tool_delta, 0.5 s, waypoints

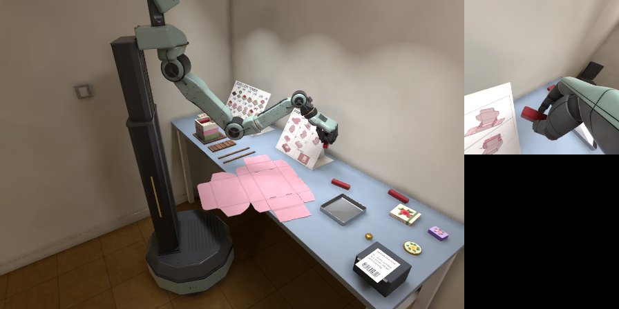R 438 642 1200, 16 97 16, 83 -5 -56, 8, tips 20 38 149, 21 77 150, 8 53 78, -14 51 69. Base. Camera 824, -2 50 86, 100 5 0

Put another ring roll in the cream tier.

R511333477506506436492t500505498i500495498m500500500r500500500
